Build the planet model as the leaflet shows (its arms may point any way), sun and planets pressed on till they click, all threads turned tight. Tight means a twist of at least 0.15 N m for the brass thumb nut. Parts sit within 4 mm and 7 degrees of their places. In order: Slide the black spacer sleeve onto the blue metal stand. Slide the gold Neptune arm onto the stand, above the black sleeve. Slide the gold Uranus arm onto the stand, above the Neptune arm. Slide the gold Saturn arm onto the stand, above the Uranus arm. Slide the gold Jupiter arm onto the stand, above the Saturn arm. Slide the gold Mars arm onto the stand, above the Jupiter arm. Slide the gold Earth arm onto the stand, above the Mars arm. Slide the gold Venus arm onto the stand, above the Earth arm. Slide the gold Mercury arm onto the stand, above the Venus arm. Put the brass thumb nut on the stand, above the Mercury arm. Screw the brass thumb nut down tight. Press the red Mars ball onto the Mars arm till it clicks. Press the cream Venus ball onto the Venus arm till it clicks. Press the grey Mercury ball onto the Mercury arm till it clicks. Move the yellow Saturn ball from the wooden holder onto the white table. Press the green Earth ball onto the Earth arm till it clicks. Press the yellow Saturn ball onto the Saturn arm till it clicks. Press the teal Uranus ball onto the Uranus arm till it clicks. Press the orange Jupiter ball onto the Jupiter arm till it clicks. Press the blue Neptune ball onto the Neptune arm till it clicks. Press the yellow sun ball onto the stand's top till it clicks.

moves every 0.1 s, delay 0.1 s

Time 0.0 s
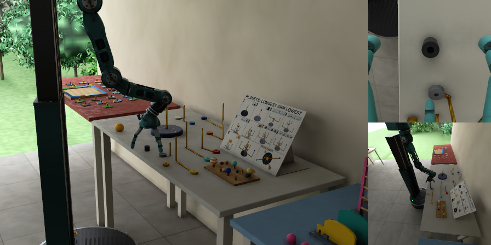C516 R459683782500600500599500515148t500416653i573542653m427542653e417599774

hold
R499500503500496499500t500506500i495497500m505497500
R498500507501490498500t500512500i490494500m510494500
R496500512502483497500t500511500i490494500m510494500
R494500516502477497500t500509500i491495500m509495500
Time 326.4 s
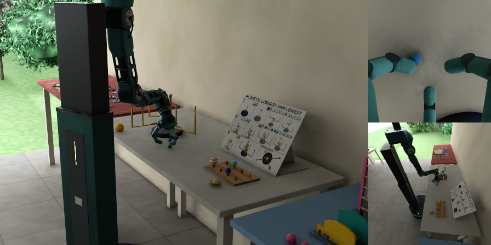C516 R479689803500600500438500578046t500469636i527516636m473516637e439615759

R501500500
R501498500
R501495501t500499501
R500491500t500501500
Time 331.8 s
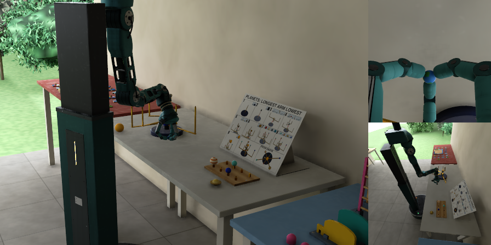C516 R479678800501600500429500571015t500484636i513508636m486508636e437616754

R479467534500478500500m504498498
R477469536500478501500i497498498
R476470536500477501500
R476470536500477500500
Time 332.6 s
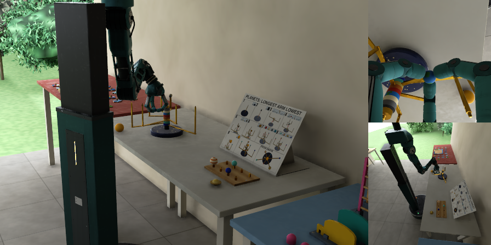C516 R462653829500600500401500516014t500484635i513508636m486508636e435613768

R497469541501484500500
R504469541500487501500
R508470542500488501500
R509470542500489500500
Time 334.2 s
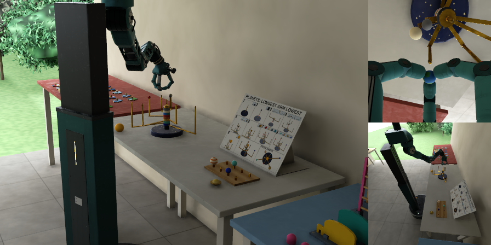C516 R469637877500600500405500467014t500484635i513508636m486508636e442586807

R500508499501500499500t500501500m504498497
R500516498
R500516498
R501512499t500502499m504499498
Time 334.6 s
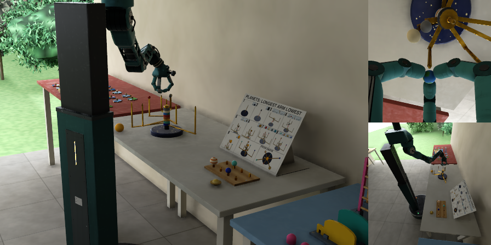C516 R469641877501600501405501467014t500484636i513508636m487508635e441588806

R501510500m504499498
R500508500m504499498
Rm504499498
Rm504499498
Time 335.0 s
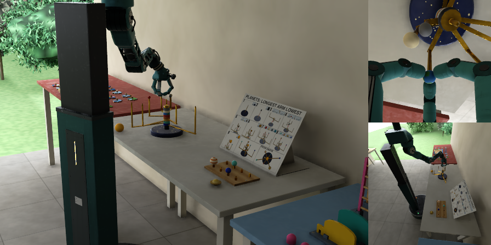C516 R469645877501600501405501467014t500484636i513507636m487508635e441588806

Rm504499498
Rm504499498
Ri498499498m503499498
Rt500501500i499500500m501500500
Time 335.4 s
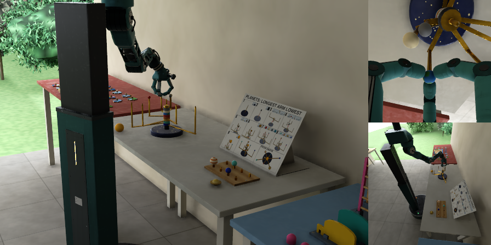C516 R469645877501600501405501467014t500484636i513507636m487508635e441588806

Rt500499500i501500500m499500500
Rt500498500i501501500
Rt500497500i502501500m499501500
Rt500497500i503501500m498501500
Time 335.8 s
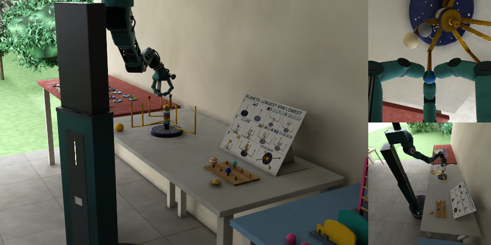C516 R469645877501600501405501467017t500482636i514508636m485509636e441588806

Rm498501500
Ri502501500
R500499500t500499500i502501500m499501500
R500490500
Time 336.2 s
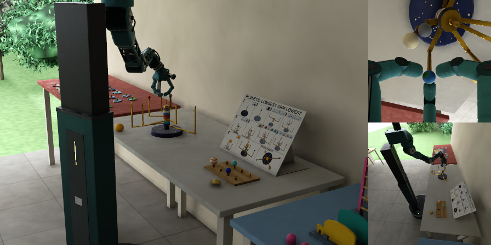C516 R469645877501600501405501467022t500480636i517510636m483510636e441588806

R500482501
R501486501
Rm499500500
hold
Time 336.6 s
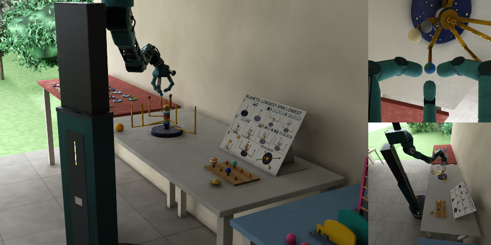C516 R469640877501600501405501467024t500480636i518510636m483510636e441588806

R500500500
Rt500503500i498499500m502499500
Rt500505500i496498500m504498500
hold
Rt500504500i496498500m504498500
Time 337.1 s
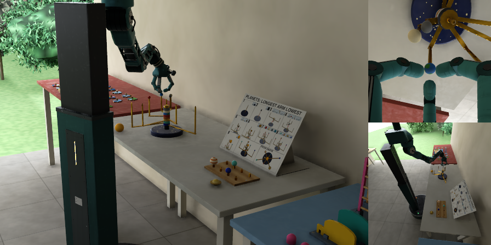C516 R469640877501600501405501467017t500484636i515509636m485509636e441588806

Rt500504500i496498500m504498500
Ri496498500m504498500
Rt500504500i496498500m504498500
Rt500504500i496498500m504498500
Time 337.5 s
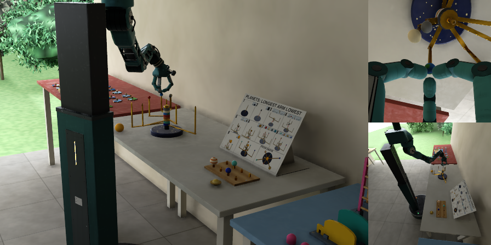C516 R469640877501600501405501467008t500488636i511506636m489506636e441588806

Rt500504500i496498500m504498500
Rt500504500i496498500m504498500
Rt500504500i496498500m504498500
Rt500501499i498499498m502499498
Rt500503498i496498497m504498497
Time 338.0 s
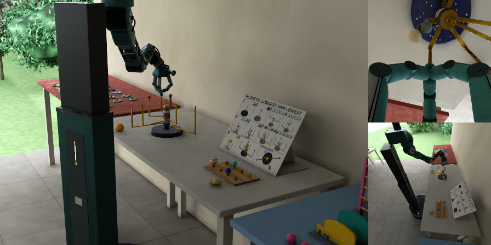C516 R469640877501600501405501467000t500492637i507504637m493504637e441588806

R500503500499500501500
R499505501
R500506501
R500507501
R500508500t500509493i488493490m513493490
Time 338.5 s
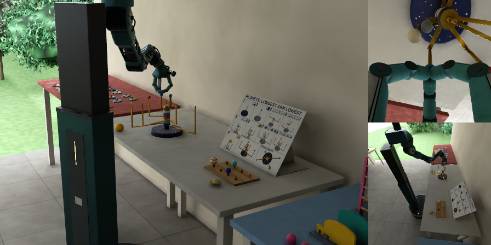C516 R469641878500600500405500467000t500492636i508504637m492504637e442586807

R500510499t500516488i480488481m521488481
Rt500519484i477487476m524486475
Rt500518486m523487477
Ri477487477
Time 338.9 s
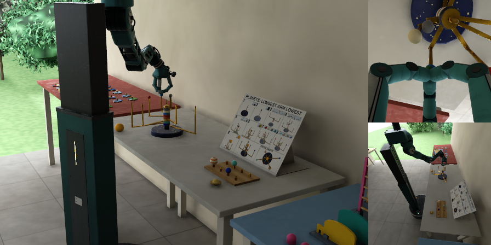C516 R469642878500600501405500467000t500494635i506504635m494503635e442586807

hold
hold
R499510499
R499512499
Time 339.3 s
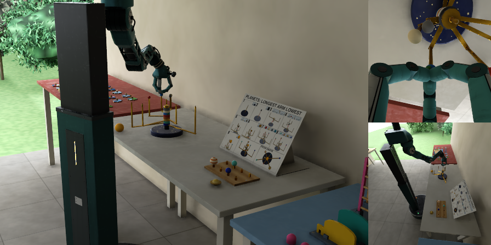C516 R469642878500600501405500467000t500494635i506504635m494503635e442586807

hold
hold
R500497499t500517486i478487478
R500483498t500508492i486492486m514492486
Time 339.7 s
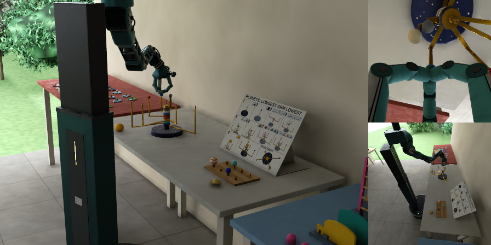C516 R469642878500600501405500467000t500494635i506504635m494503635e442587807

R503473489499501500500t500492499i503502496m497502496
R504474473500503500500t500482501i516509501m483510501
R506487457500505500500t500481503i518510502m482510502
R508500448500505500500t500485503
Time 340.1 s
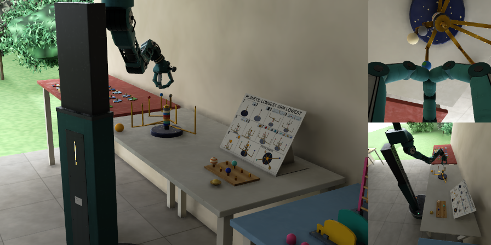C516 R470632870500600501405500470015t500483635i513507634m487508634e442594800

R509509446499506500500t500493501
R509512446499507500500
R508513446499508500500t500499499
R508513445499508500500
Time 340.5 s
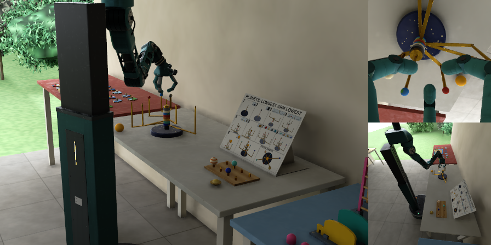C516 R473636847500600501402500480039t500472637i524514636m476514636e441606782

R509512445499508500500
R509512445499508501500
R509512447499509501500
R508512447499510500500
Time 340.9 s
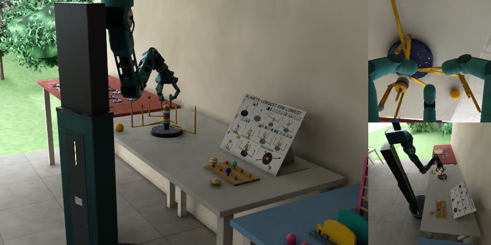C516 R477641824499600501400499492039t500472636i524514636m476514636e439613764

R508512447499510500500
R509512446499509500500
R511512446499510500500
R512512447499510499500
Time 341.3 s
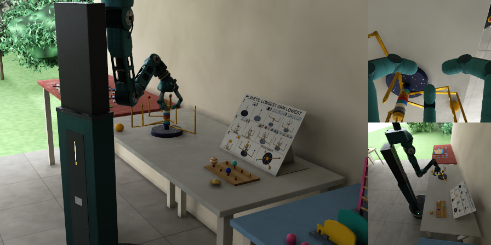C516 R480646801499600500400499506039t500472636i524514636m476514636e434616747

R513512448499510499500
R515512449499510500500
R517512449500511500500
R518511449500511499500
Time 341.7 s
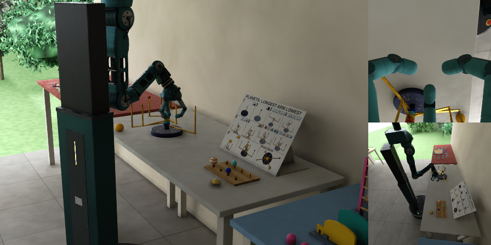C516 R486651778499600500402499521039t500472636i524514636m476514636e425616737

R520511450499510499500
R522512451499510499500
R524512451499510499500
R525512452499510499500
